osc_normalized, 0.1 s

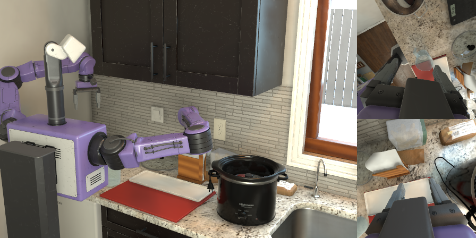R 575 -355 1117, 49 -9 -87, -19 -98 0, 66. L 480 201 1277, 0 0 -100, 77 -64 0, 94. Base. Camera -1112 -1077 1780, 86 43 -27, 45 -89 1

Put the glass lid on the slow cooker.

[0.003, 0.002, -0.003, 0.000, 0.000, 0.000, -0.40, -0.005, 0.005, 0.000, 0.000, 0.000, 0.000, -1.00, 0.000, 0.000, 0.052]
